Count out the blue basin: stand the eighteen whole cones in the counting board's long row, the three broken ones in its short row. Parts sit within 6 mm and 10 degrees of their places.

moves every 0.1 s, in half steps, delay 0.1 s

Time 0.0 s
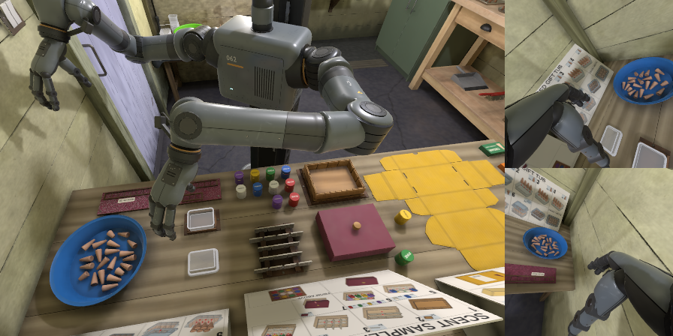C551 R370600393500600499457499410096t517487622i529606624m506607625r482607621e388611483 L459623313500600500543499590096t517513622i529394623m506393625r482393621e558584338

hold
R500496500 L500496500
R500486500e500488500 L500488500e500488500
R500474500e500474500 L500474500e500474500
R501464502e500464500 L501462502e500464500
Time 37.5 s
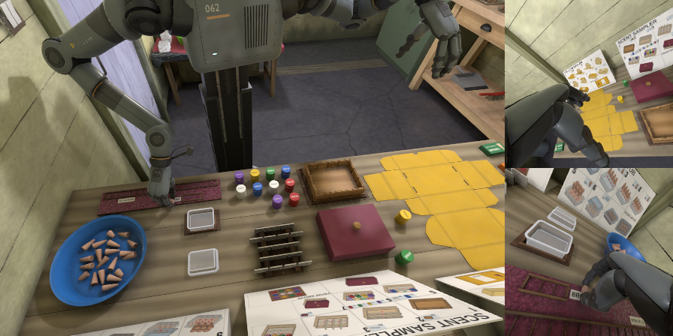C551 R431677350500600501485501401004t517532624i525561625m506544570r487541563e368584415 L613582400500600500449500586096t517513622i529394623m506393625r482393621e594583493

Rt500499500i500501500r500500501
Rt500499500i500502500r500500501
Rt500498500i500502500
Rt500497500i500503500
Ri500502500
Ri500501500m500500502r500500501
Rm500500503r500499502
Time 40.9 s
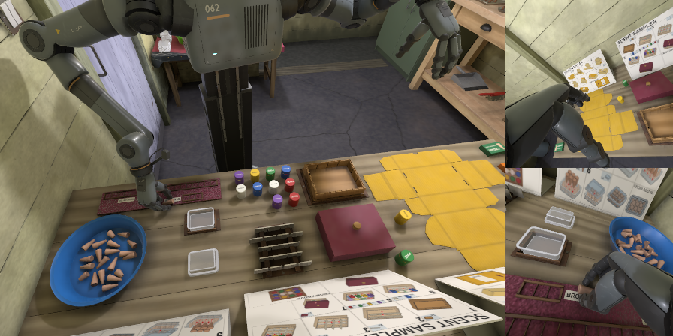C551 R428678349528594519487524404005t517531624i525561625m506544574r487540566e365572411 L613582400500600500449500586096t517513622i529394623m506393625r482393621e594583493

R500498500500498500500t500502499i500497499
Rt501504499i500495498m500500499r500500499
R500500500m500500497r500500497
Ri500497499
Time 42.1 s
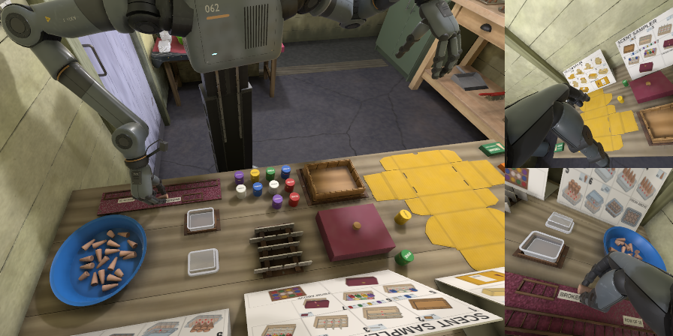C551 R424668349516597517490519402002t517533624i524558625m506544570r487541563e363561408 L613582400501600500449500586096t517513622i529394623m506393625r482393621e594583493

R434488512475484565500e500510504
R431498515474486566500e501536515
R431502515474486566500
R431506515474488566500
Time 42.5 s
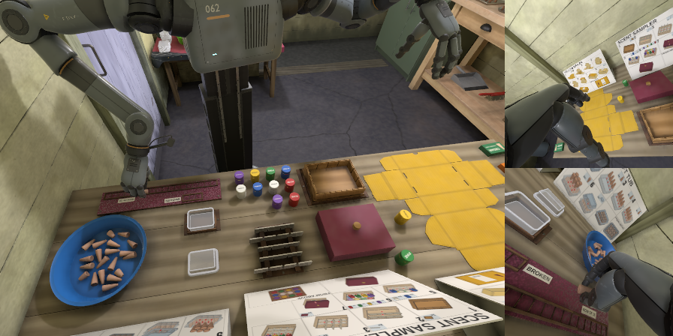C551 R408664352469595499497498400002t517533624i524558625m506544570r487541563e363560409 L613582400500600500449500586096t517513622i529394623m506393625r482393621e594583493

R431508515472490566500
R429510516471490564500
R429516516470490563500
R429522516468490563500
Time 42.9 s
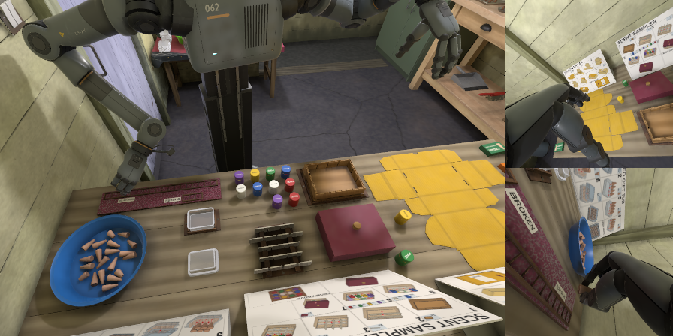C551 R392665354429566477512479403002t517533624i524558625m506544570r487541563e365574415 L613582400500600500449500586096t517513622i529394623m506393625r482393621e594583494

R435532514471492558500
R444540511474494549500
R464538507482496531500
R484532504494500513500
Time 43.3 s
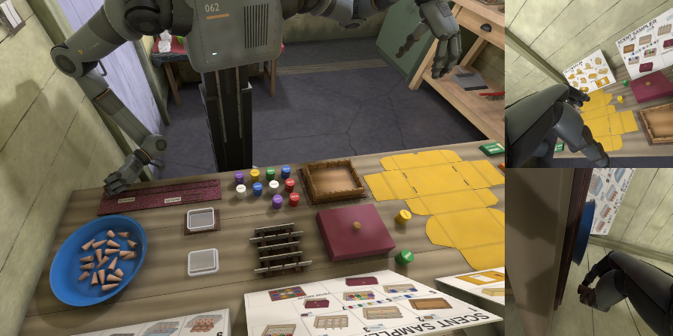C551 R377670357411524462530467410002t517533624i524558625m506544570r487541563e371590419 L613582400500600500449500586096t517513622i529394623m506393625r482393621e594583493

R496520500500500504500
hold
hold
R498500501
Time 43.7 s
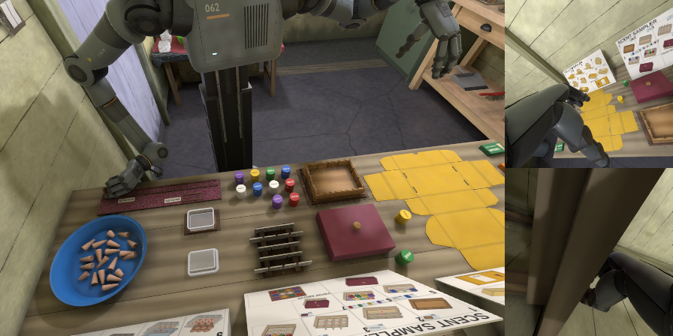C551 R375674357410516460533466412002t517533624i524558625m506544570r487541563e375595419 L613582400500600500449500586096t517513622i529394623m506393625r482393621e594583494

hold
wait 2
R500504500
R498508501
R500512500502502499500e502506493
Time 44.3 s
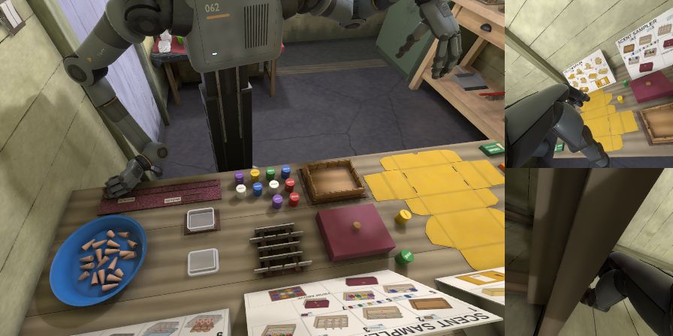C551 R374674357410517460533467412002t517533624i524558625m506544570r487541563e375595419 L613582400500600500449500586096t517513622i529394623m506393625r482393621e594583494

R500512500
R500510500
R500508500
hold
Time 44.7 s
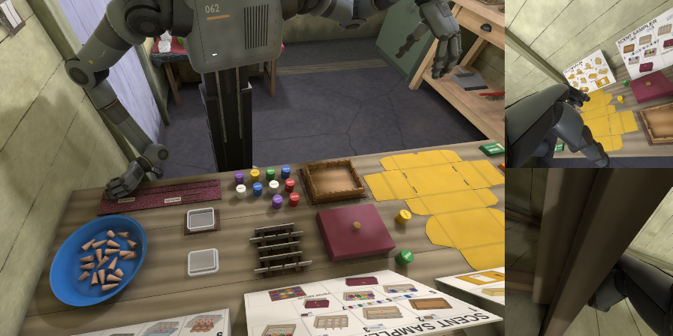C551 R374677357409517461532467411002t517533624i524558625m506544570r487541563e375596418 L613582400500600500449500586096t517513622i529394623m506393625r482393621e594583493

R500498500
hold
hold
hold
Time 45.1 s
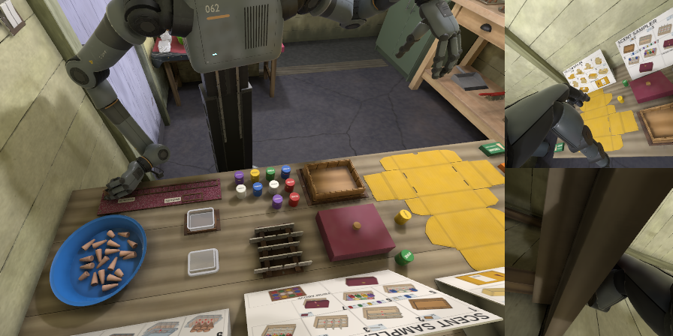C551 R374676357409517461532467411002t516533624i525558625m506544570r487541563e375596418 L613582400500600500449500586096t517513622i529394623m506393625r482393621e594583493

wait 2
Rt501502499i500498499
Rt499500500i500499500
Rt500499500i500501500
Rt500498500i500502500
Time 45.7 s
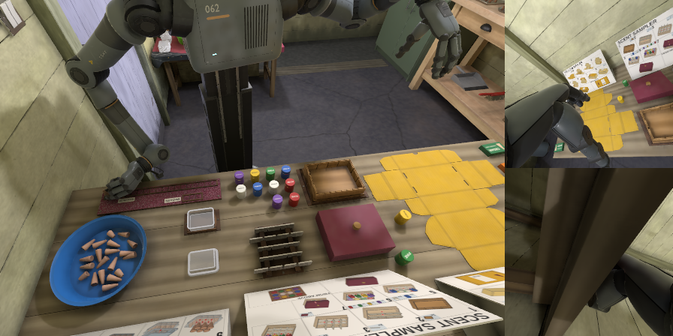C551 R374676357409517461532467411002t516533624i525559625m506544570r487541563e375596418 L613582400500600500449500586096t517513622i529394623m506393625r482393621e594583493

Rt500497500i500503500
Rt500497500i500503500
Rt501495500i500504500m500500502r500500502
Rt501497500m500500503r500499503
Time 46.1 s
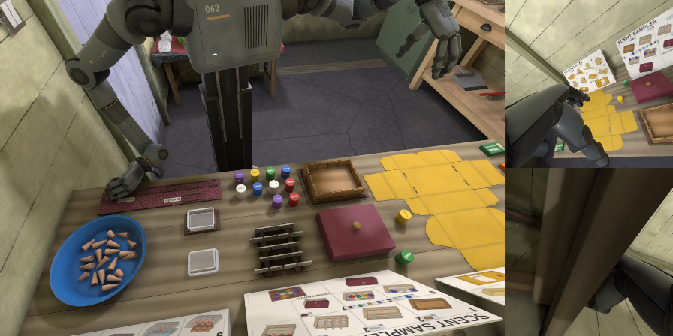C551 R374676357409517461532467411006t515530624i525562625m506544570r487541563e375596418 L613582400500600500449500586096t517513622i529394623m506393625r482393621e594583493

Rm500500503r500499503
Rt501500500m500500502
Rm500500502r500500501
Rr500500501
hold
Rt501501500
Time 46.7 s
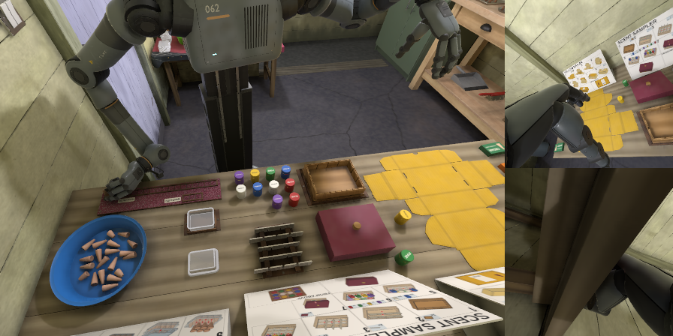C551 R374676357409517461532467411010t516527624i525565625m506544575r487540566e375596418 L613582400500600500449500586096t517513622i529394623m506393625r482393621e594583493

hold
R500492500
R500478500
R503466501t500501500
R508462505
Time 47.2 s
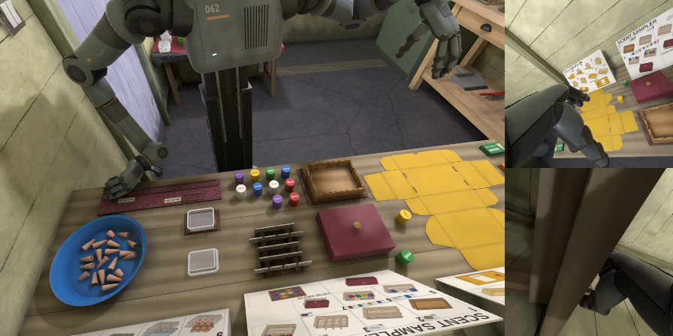C551 R374673357410517461532467411010t517528624i525565625m506544575r487540567e374595419 L613582400500600500449500586096t517513622i529394623m506393625r482393621e594583493

R519456495503500492500
R532446471509500477500
R543448443517500461500
R550464419524498446500
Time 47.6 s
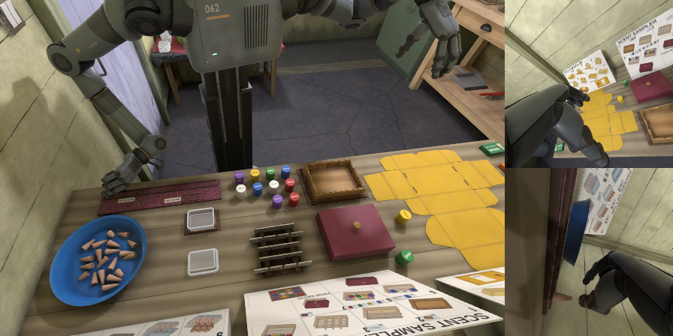C551 R380663353412530463528468409009t517529624i525565625m506544575r487540567e369586418 L613582400501600500449500586096t517513622i529394623m506393625r482393621e594583493

R556478406527498436500e479426446
R559488403530500433500e488432440
R559492401530500433500e494438445
R557496401528500434500e499448451
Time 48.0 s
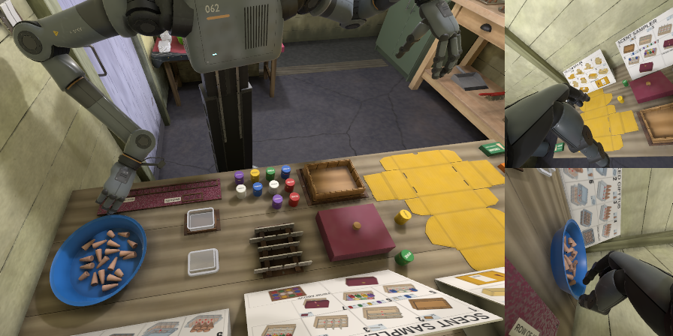C551 R393661333438574474515478403009t517529624i525565625m506544575r487540567e365570407 L613582400501600500449500586096t517513622i529394623m506393625r482393621e594583493

R557502401530500433500
R555514402530500433500
R548526413526500439500
R537542435519500454500
